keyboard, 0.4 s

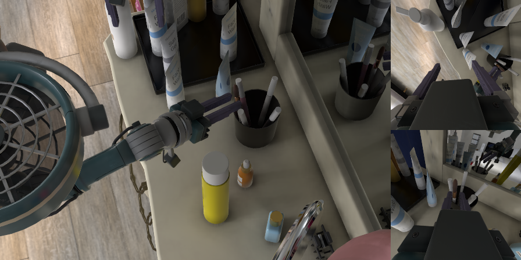R 36 1125 695, 71 37 60, 67 -9 -74, 18. L -147 1003 816, 2 100 -3, 100 -2 -6, 80. Camera 1258, -3 87 49, 100 3 0

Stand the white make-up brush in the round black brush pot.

R> a44 r37 s34 z37
